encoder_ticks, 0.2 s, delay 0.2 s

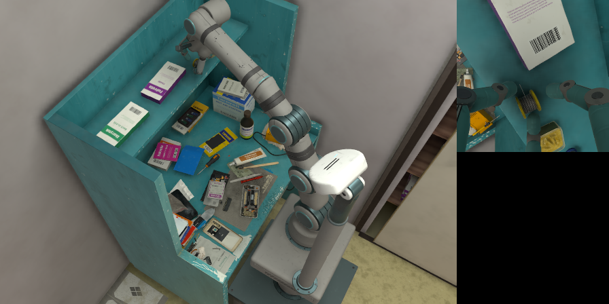R joints 14 20 3 52 5 86 40, 649 -209 520, 34 0 -94, 56 -81 21, 50, tips 0 -37 179, 28 16 178, -30 19 179. Camera -73 701 1677, 29 -46 -84, -85 -53 -1
2212,2275,2087,2637,2100,3021,2501,50,0,-37,179,28,16,178,-30,19,179

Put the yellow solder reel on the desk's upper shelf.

2212,2278,2085,2633,2100,3024,2501,52,0,-37,179,31,18,178,-31,19,179
